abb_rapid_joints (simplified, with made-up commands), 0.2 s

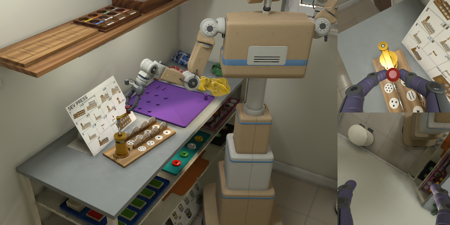R joints -31 144 19 110 -51 33 56, 360 -389 417, 0 0 -100, 0 100 0, 126, tips 0 -74 146, 0 74 147. L joints -15 14 111 106 32 -93 70, -225 692 271, -29 46 -84, 86 51 -2, 14, tips 0 15 145, 0 -16 146. Torso joints 754. Base. Camera -1884 442 1285, 85 2 -53, 2 -100 0
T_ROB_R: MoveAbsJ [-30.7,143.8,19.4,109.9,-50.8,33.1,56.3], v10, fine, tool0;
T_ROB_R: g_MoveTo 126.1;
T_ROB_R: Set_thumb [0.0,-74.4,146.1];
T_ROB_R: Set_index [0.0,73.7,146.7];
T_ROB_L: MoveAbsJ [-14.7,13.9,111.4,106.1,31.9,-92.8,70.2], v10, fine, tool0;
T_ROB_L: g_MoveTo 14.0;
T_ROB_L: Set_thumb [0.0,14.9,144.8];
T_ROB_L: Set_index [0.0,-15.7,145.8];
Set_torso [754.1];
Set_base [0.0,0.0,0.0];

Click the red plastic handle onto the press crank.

T_ROB_L: MoveAbsJ [-14.6,13.7,111.5,106.4,31.8,-92.8,70.1], v10, fine, tool0;
T_ROB_L: g_MoveTo 15.5;
T_ROB_L: Set_thumb [0.0,16.9,144.9];
T_ROB_L: Set_index [0.0,-17.7,145.8];
